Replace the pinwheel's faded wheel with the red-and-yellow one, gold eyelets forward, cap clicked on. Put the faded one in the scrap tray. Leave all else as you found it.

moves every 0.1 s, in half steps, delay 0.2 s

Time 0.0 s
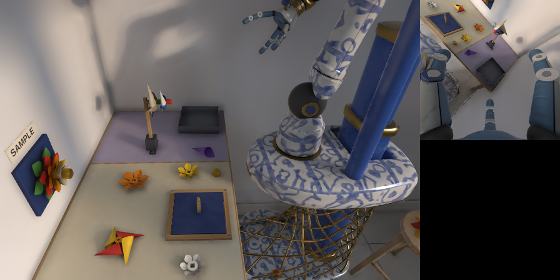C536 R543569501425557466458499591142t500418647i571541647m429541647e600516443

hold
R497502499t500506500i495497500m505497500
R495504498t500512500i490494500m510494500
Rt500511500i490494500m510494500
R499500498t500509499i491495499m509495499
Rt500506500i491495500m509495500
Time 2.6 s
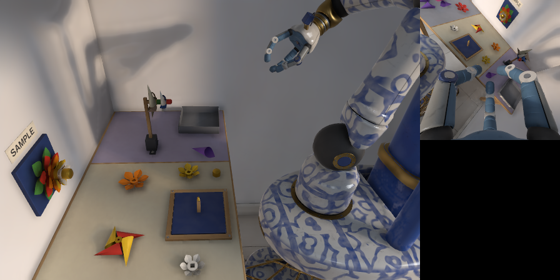C536 R544570442426557466458499591032t500475647i520512647m480512647e602516387

hold
hold
hold
hold
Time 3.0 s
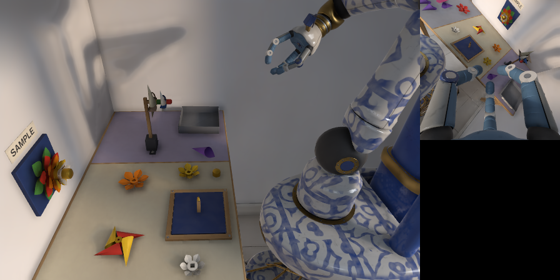C536 R544570440426557466458499591032t500476647i520512647m480512647e602516382

hold
hold
R496498499
R482494498e482494496
R463488497503500501500e461488493
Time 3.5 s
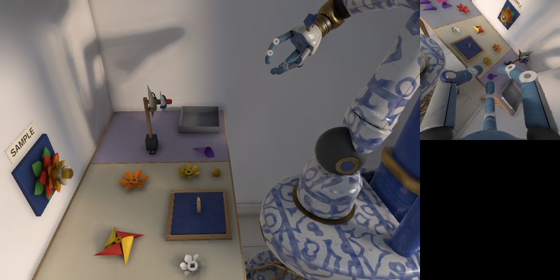C536 R544570440426557466457499591032t500476647i520512647m480512647e602516383

R441488496503500503500e442484493
R422492497e425482498
R406504500499500504500e407484508
R391520504494500507500e393490522
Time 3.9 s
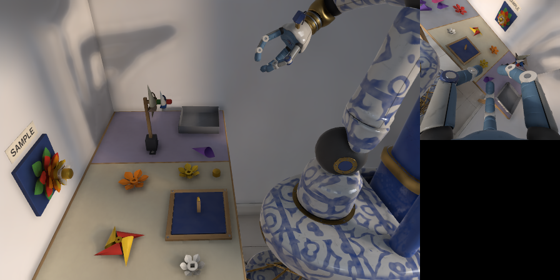C536 R534567439425557466457497590032t500476647i520512647m480512647e594514382

R383542511488502509500e385500540
R384564521483506511500e387514558
R392584531476512515500e393528580
R403602538468518518500e408542598
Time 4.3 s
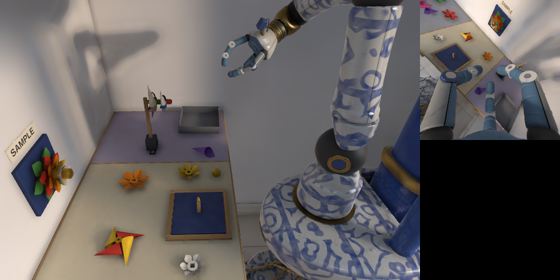C536 R510574440423552463458501591032t500476647i521512647m480512647e571512386

R418614543465524521500e425554610
R436614547464528524500e448564615
R454610549462534525500e469572614
R468602548463538522500e490574606
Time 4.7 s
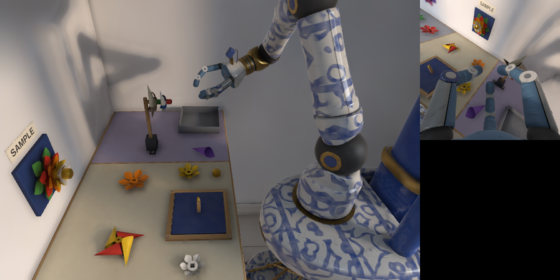C536 R490595449412532464468518593032t500476647i521512647m480512647e550521407

R482588543467538521500e505570594
R490572538471534519500e514564578
R496558531476530515500e518554560
R500540523483524511500e517540541
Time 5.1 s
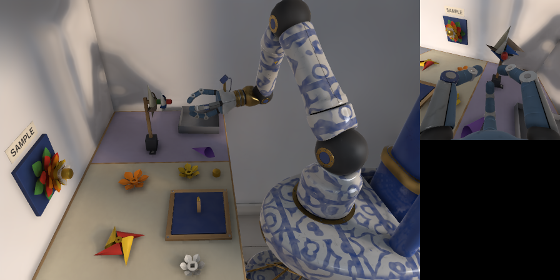C536 R483616459402508482487540591032t500476647i521512647m480512647e547537430

R503522514489516506500e511522524
R502510506e506510511
hold
R500500500
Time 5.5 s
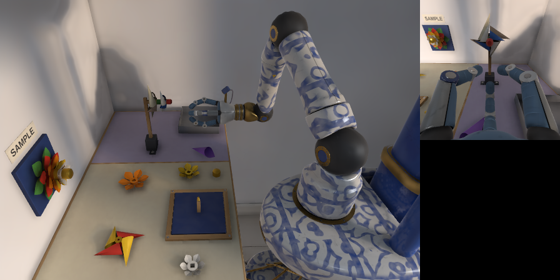C536 R483623464400500497497550587032t500476647i521512647m480512647e550546440

hold
hold
R496492499
R487484498
R473470497
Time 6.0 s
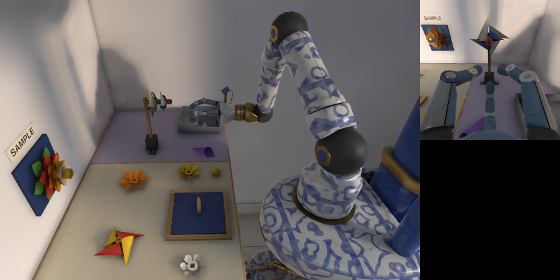C536 R483623464400500497497550587032t500476647i521512647m480512647e550546441

R460454495
R450454497
R444462497500502500500
R451476499
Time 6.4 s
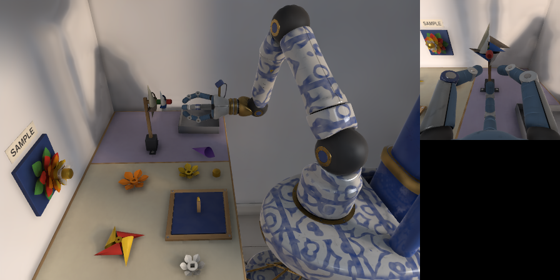C536 R476615464400500497497550587032t500476647i521512647m480512647e549542436

R463488497
R476496498
R485498501
R494500500
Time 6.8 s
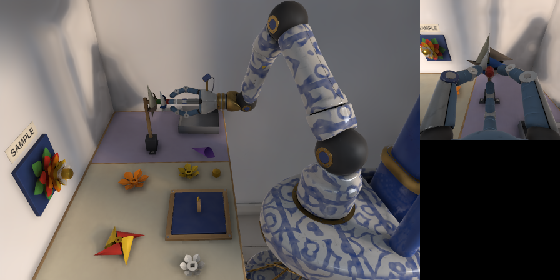C536 R466611463400500497498550587032t500476647i521512647m480512647e546539432

hold
hold
Rt500505500i496497500m504497500
Rt500506500i495497500m505497500
Rt500506500i495497500m505497500
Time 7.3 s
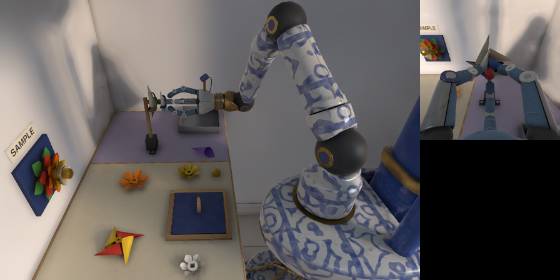C536 R465611463400500498498550587032t500476647i521512647m480512647e545539432

R500498500t500506500i495497500m505497500
Rt500506500i495497500m505497500
Rt500501499i495497499m505497499
Rt500503499i497499499m503498499
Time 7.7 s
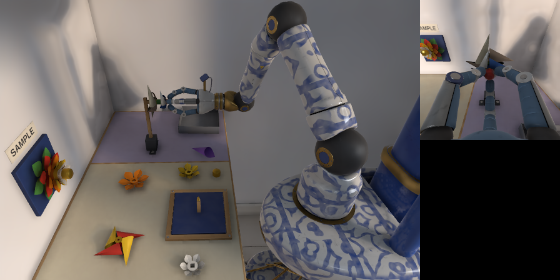C536 R465611463400500498498550587019t500483647i515509647m485509647e545539432

Rt500513494i487492492m513492492
Rt500521489i477487484m523487484
Rt500525485i472483478m528484478
hold
hold
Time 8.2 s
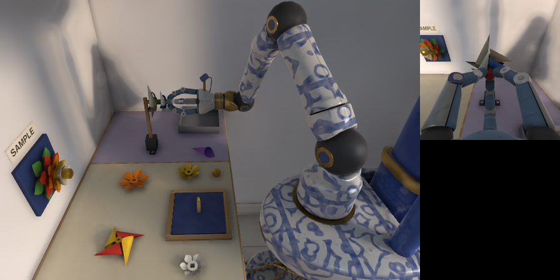C536 R465611463400500498498550587012t500486647i512507646m488507646e545539432

R503500501
R505500502
R509500501
R513500502
R520500501
R526500501
R528500500497498499500m526483480
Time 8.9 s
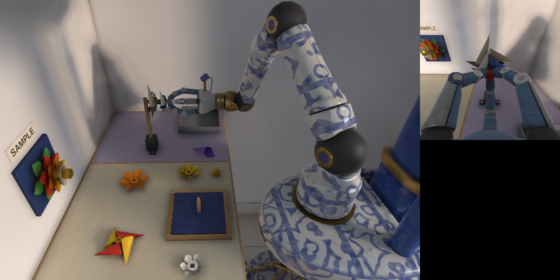C536 R466611463400500498498550587011t500486646i512507646m489507646e546539432

R533500498497498497500
R537500497493498492500
R535500496488496485500
R530498493484494478500
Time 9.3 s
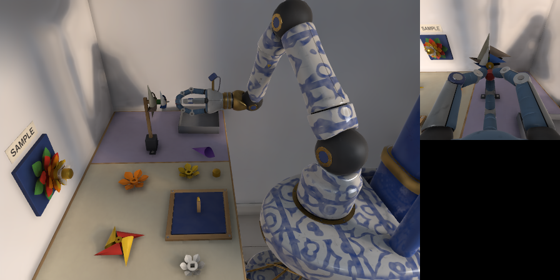C536 R473611463400502497498552586011t500486646i512507646m489507646e548538432

R524498491480492475500
R523500492479490472500
R521502492479490472500
R522504490481492471500
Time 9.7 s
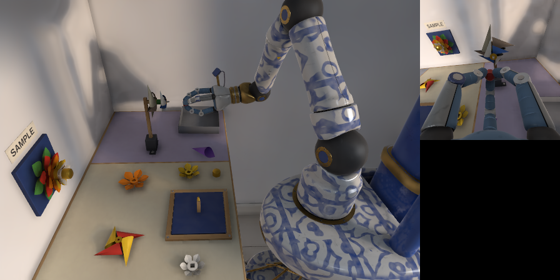C536 R479612461402517491504562578011t500486646i512507646m489507646e552532427

R522504485482492468500
R524504485485492465500
R526506484485490465500
R527508481488492466500
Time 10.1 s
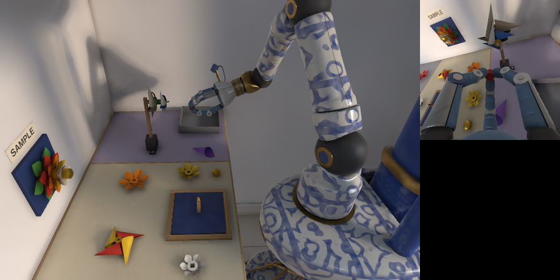C536 R485613459409537481515571569011t500486646i512507646m489507646e554527421

R527512481490494466500
R528514479493496464500
R528516479495498463500
R528520477497500463500
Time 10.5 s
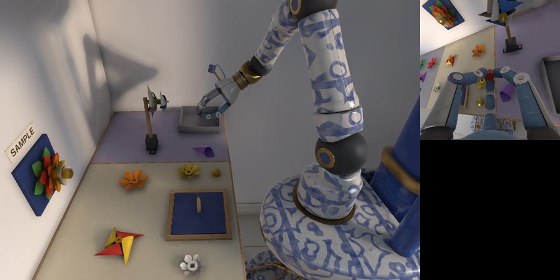C536 R491616454423557473530571564011t500486646i512507646m489507646e554524415

R528522477500502464500
R526526478501504463500
R524528478504506464500
R521530477506510464500i474482479m526482480
